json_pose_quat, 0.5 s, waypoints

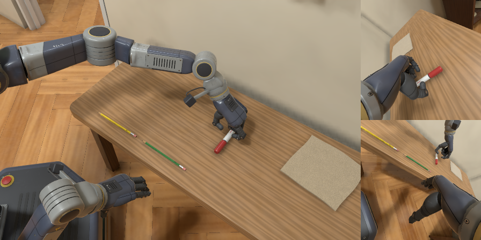R 367 -49 50, 0 1 -100, 82 57 0, 96, tips 15 -12 123, 21 106 124, 4 106 125, -13 107 122, -28 104 102. L 696 126 34, -1 0 -100, -67 74 0, 19, tips 17 -23 106, 17 -71 108, 6 -43 74, -10 -40 66, -21 -39 60. Camera 487 -395 831, 7 60 -80, 99 -14 -2
{"right": {"position": [0.367, -0.049, 0.050], "rotation": [0.001, -0.462, -0.887, -0.003], "gripper": 0.096, "thumb": [0.015, -0.012, 0.123], "index": [0.021, 0.106, 0.124], "middle": [0.004, 0.106, 0.125], "ring": [-0.013, 0.107, 0.122], "little": [-0.028, 0.104, 0.102]}, "left": {"position": [0.696, 0.126, 0.034], "rotation": [0.005, 0.359, -0.933, 0.000], "gripper": 0.019, "thumb": [0.017, -0.023, 0.106], "index": [0.017, -0.071, 0.108], "middle": [0.006, -0.043, 0.074], "ring": [-0.010, -0.040, 0.066], "little": [-0.021, -0.039, 0.060]}}

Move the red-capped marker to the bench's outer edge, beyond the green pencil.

{"left": {"position": [0.703, 0.127, 0.025], "rotation": [-0.002, 0.378, -0.926, 0.002], "index": [0.017, -0.071, 0.107], "ring": [-0.010, -0.041, 0.066]}}
